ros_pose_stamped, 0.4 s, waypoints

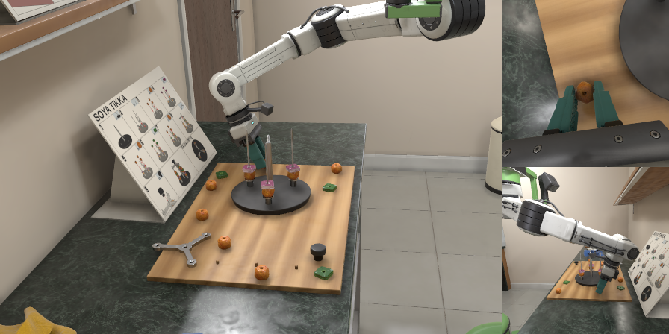R 773 -87 858, -40 3 -92, 7 100 0, 26. Base. Camera 475 1347 1494, 20 -89 -41, -98 -20 -6
pose: {position: {x: 0.7726, y: -0.0870, z: 0.8578}, orientation: {x: -0.036, y: -0.978, z: -0.008, w: 0.205}}
gripper: {position: 0.0256}
base: {forward: 0.0000, left: 0.0000, turn_left: 0.000}

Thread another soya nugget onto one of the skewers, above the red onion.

pose: {position: {x: 0.7747, y: -0.0678, z: 0.9419}, orientation: {x: -0.035, y: -0.978, z: -0.008, w: 0.204}}
gripper: {position: 0.0229}
base: {forward: 0.0001, left: 0.0000, turn_left: 0.000}
